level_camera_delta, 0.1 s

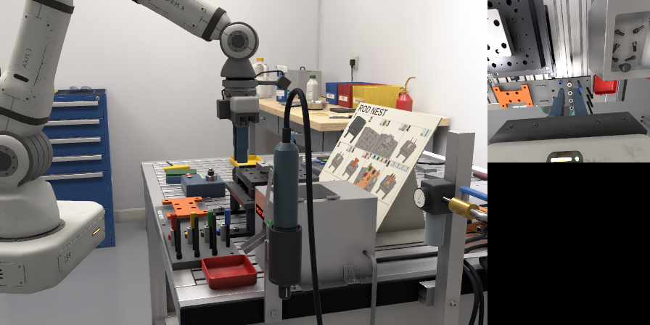R -7 198 988, 0 100 1, 25 1 -97, 16. Camera 1190, 0 21 98, 100 1 0

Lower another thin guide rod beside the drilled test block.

R474526457499500500500
